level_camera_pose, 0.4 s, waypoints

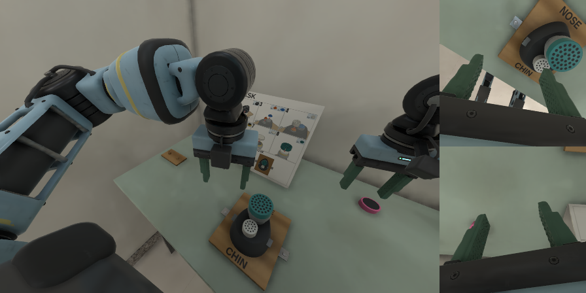R 332 277 214, 0 100 -1, -93 1 36, 64. L 11 254 219, 0 100 0, 97 0 -24, 73. Base. Camera 443, 0 60 80, 100 0 0
R583569303500600499407501536064 L503564305500600500597500476073 B500500500

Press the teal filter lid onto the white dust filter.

L494561306499600500597501476073
